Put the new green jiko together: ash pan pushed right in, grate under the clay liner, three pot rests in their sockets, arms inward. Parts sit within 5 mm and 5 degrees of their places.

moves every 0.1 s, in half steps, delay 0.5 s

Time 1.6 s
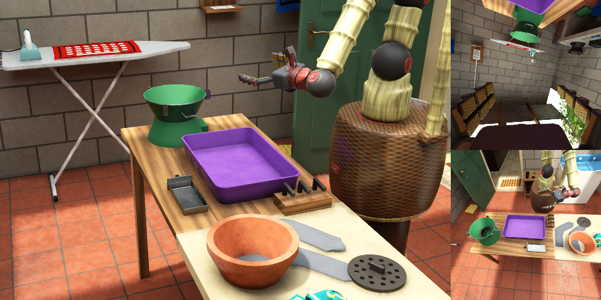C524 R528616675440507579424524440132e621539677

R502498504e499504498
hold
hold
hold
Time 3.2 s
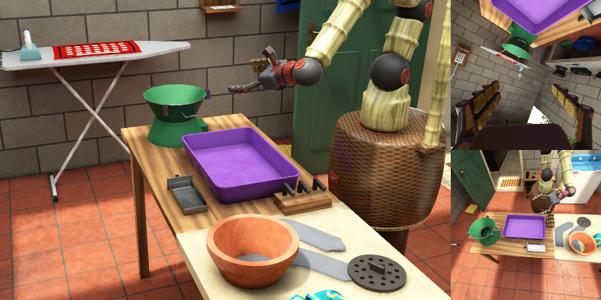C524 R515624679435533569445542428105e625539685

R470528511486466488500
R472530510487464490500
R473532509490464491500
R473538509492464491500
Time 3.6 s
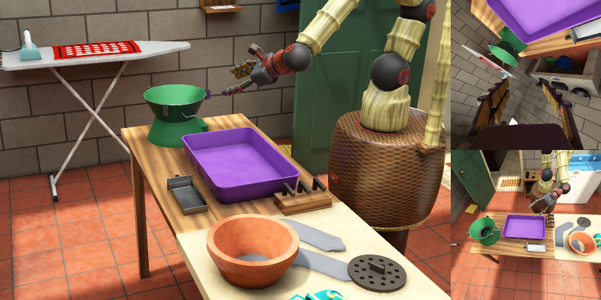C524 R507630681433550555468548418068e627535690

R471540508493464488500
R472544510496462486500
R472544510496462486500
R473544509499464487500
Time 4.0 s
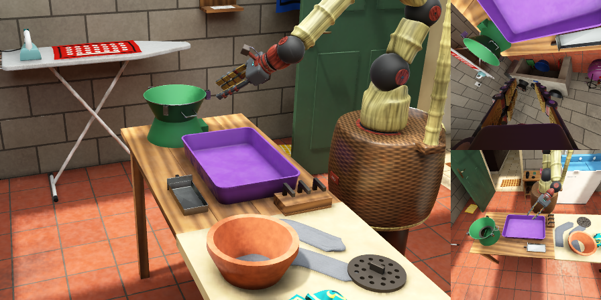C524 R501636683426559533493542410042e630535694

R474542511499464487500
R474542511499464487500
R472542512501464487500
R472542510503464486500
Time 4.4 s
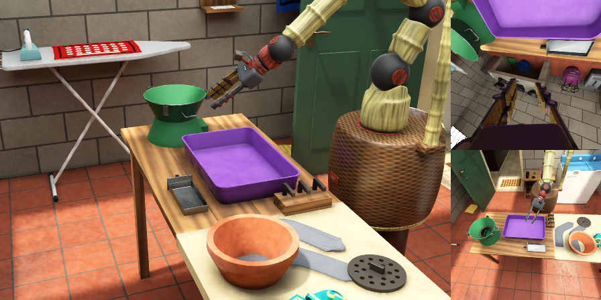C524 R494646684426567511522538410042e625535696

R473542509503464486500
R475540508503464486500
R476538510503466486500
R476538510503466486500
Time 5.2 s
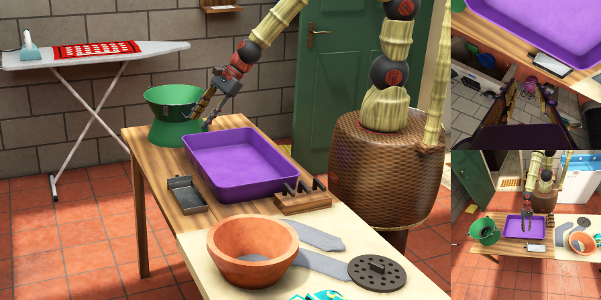C524 R482664688446581478571530436042e594535701

R479536507500464485500
R479534507500466485500
R480534509498466486500
R480534509496466486500
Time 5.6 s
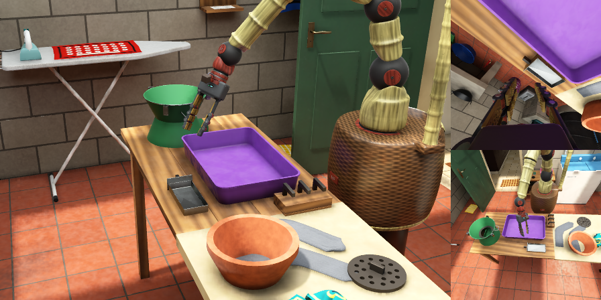C524 R476673689462586466587521457042e578540705

R481536506493466488500
R479534507491466489500
R479534507489466489500
R478534505488466492500
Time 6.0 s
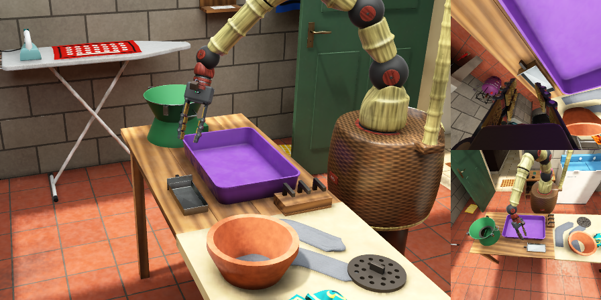C524 R471681691482589459598510481042e564551709

R478534505486466493500
R478534505484468494500
R483530505483474496500
R486524504484478498500
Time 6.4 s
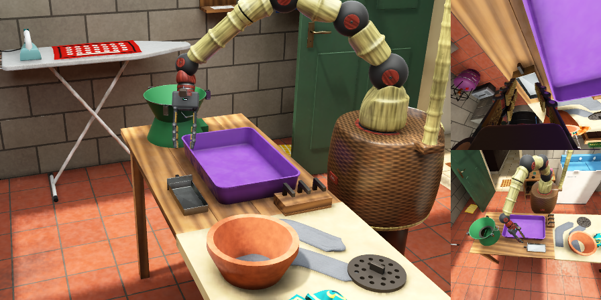C524 R466689693503587451600500506042e550568713

R490514502486484502500
R494510501490490502500
hold
R504500498498500501500
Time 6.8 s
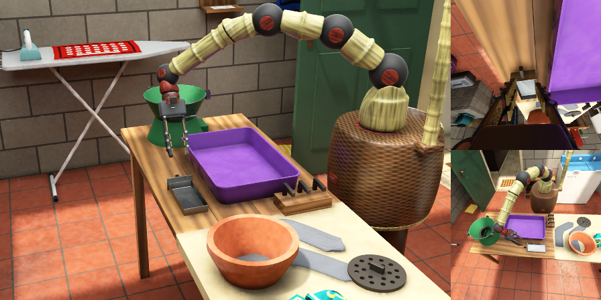C524 R461697694519581445596497529042e539589717

hold
R504498498500500500500
hold
R501498497
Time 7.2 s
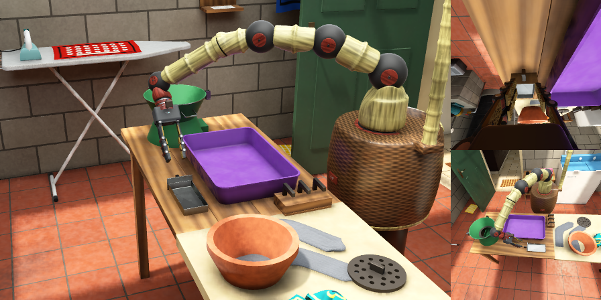C524 R459700695524577441593500538042e536599719

R501508493
R503522488500502500500
R505540481
R505550476500502500500
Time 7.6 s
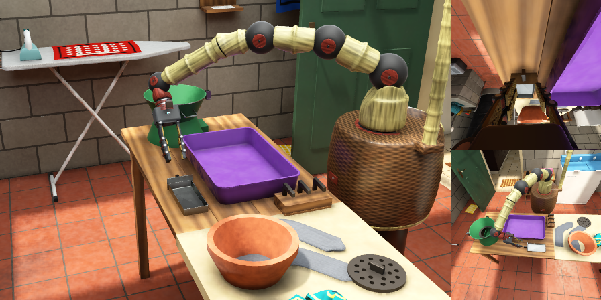C524 R459700695524577440593500538042e536599719

R508550473
R509540475501502502460
R510526478501502502460
R510518483500502500460
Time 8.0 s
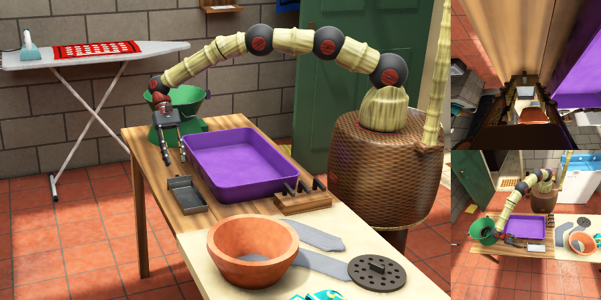C524 R459705693524576440593500537042e535603718

R507508491
R503502497500500500460
hold
R504496498
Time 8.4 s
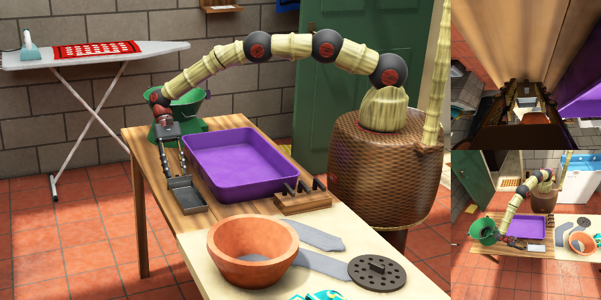C524 R460715688523577440593500536042e534607715

hold
hold
hold
hold
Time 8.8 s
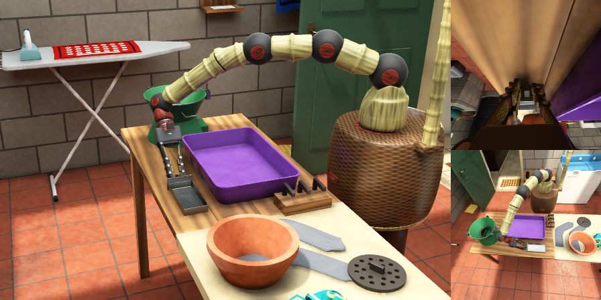C524 R461717687523576440593500536016e534608715

hold
hold
R506492498
hold
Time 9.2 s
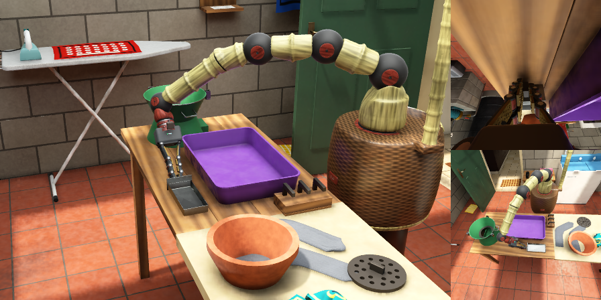C524 R461717687523576440593500536012e534608715

R506492498
R504494498500500500500
hold
hold
R503482501
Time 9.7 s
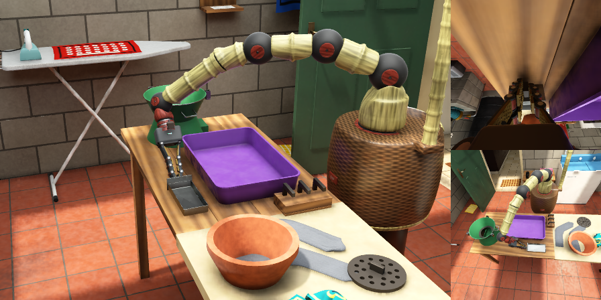C524 R461716686523577440594500535011e534607715

R503460501
R503432501498502501500
R507414501497506499500
R503398507497512499500
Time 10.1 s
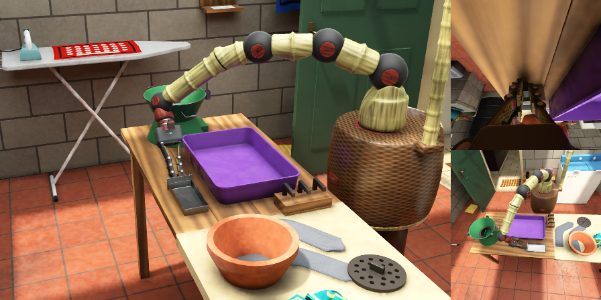C524 R461716686523577440593500536011e534607715

R499388513497518499500
R499386524495524498500
R506392539495528498500
R516406558493530499500
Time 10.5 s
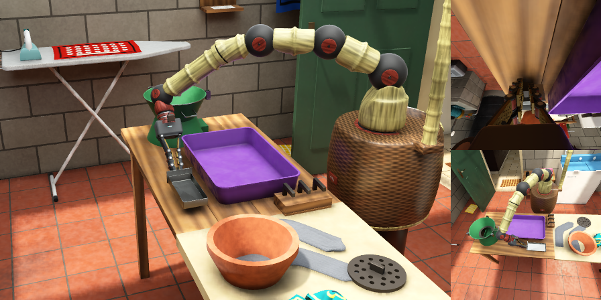C524 R461705687521577440594500533011e536597715

R525418574493532499500
R532434584493532499500
R531446593495530498500
R529460599495528498500
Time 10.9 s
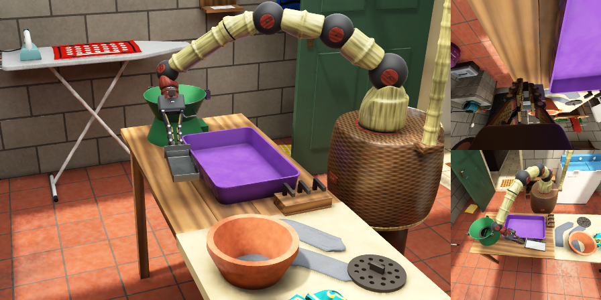C524 R461683692511575435599500517011e544578719

R524468603496528500500
R528478606496528500500
R534482605496528500500
R544486603496526502500
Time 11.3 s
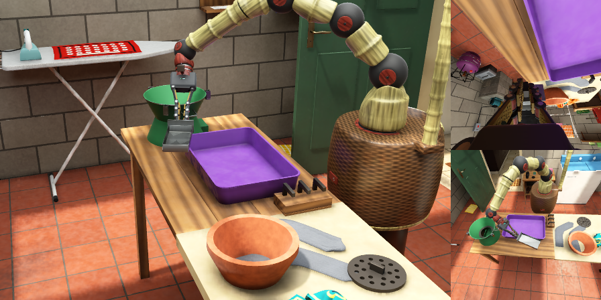C524 R467669710495573431600500493011e556564728

R547488600496524502500
R552492597496524502500
R554496596496526502500
R559496597496526502500
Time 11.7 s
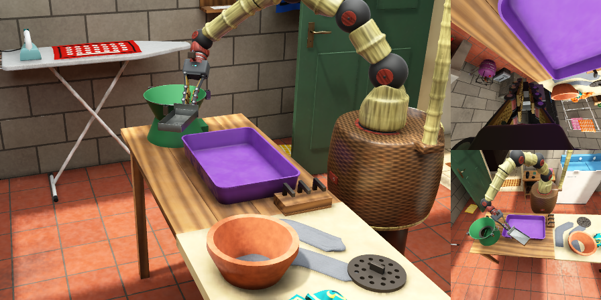C524 R472664733481570432596499472011e565559739

R562496593496524502500
R565496592496522502500
R566496589496524502500
R568496588496524502500
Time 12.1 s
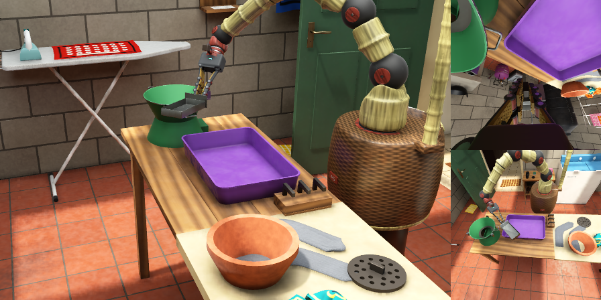C524 R482663754467568435589500454011e575555748

R572498587497524503500
R575500583497524503500
R578502580498524501500
R582504576498524501500
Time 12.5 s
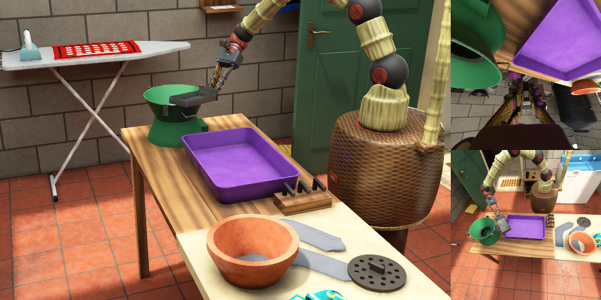C524 R495663774455566440579499439011e585553756

R585506572497524503500
R589512566497524503500
R590516564497526503500
R586524563499526503500
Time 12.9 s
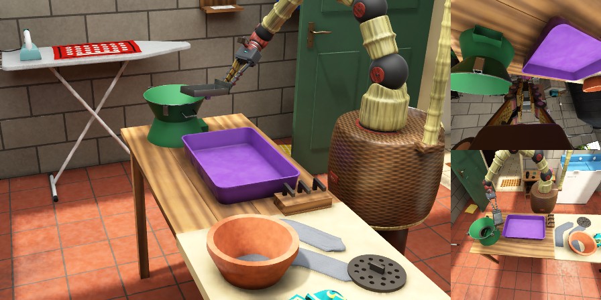C524 R511664793444564448567499426011e596551763

R579536568500528504500
R571548570498530505500
R564562564498532505500
R556574550498530505500
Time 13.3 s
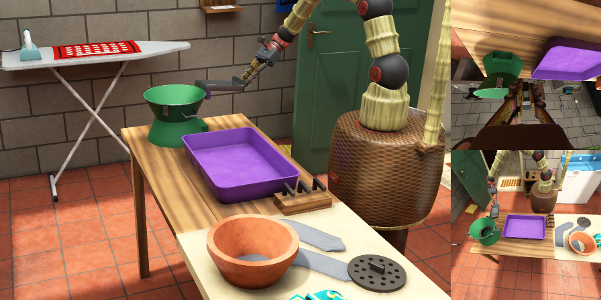C524 R529667808434562459552499415011e608551768

R547588534500530504500
R530600520500526504500
R513606510501524502500
R490596502501518502500
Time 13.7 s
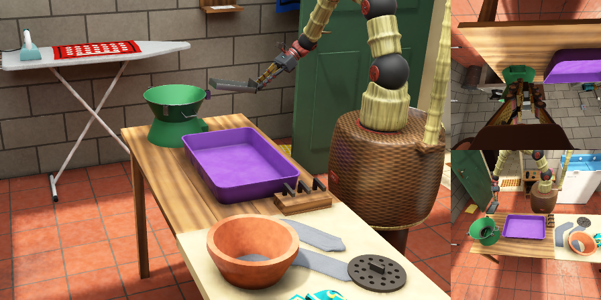C524 R544677823424559473532499405011e617556776

R472580497501510502500
R465558495
R468538496
R480516498
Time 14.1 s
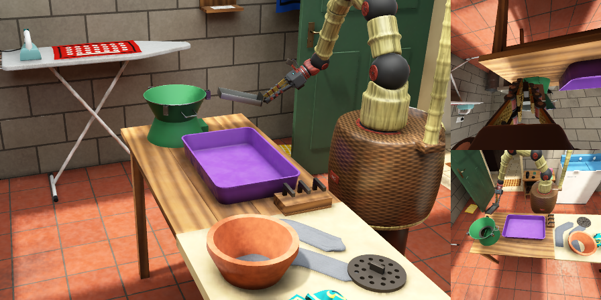C524 R551698828419557488513498401011e620569783

R492502497
hold
hold
R501496497
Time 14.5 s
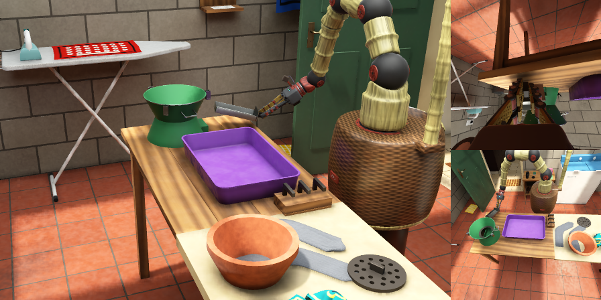C524 R545712828419557492509498400011e615580787

hold
hold
R501498497
Re494502511
